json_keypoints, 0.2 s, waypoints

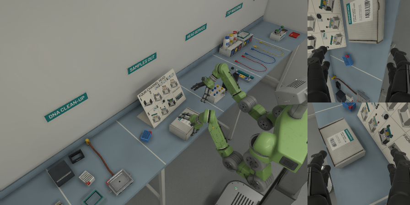R 653 -170 208, 31 59 -74, 89 -46 0, 126, tips 18 -74 147, 18 74 147, -18 74 147, -18 -74 147. L 554 119 203, 59 -8 -81, -80 11 -59, 126, tips 18 74 146, 18 -74 147, -18 -74 147, -18 75 147. Base. Camera 41 995 1429, 48 -52 -71, -76 -65 -5
{"right": {"points": [616.1, -241.0, 297.5, 588.3, -135.8, 208.6, 717.8, -203.4, 208.2], "thumb": [18.2, -74.1, 146.5], "index": [18.4, 74.3, 146.5], "middle": [-18.4, 73.9, 146.7], "ring": [-18.4, -73.9, 146.7]}, "left": {"points": [483.9, 128.4, 300.0, 496.0, 127.4, 160.0, 612.7, 111.3, 246.5], "thumb": [18.2, 74.3, 146.5], "index": [18.4, -73.9, 146.8], "middle": [-18.4, -74.4, 146.9], "ring": [-18.4, 74.5, 147.0]}, "base": [0.0, 0.0, 0.000]}

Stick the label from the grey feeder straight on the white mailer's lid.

{"done": true}
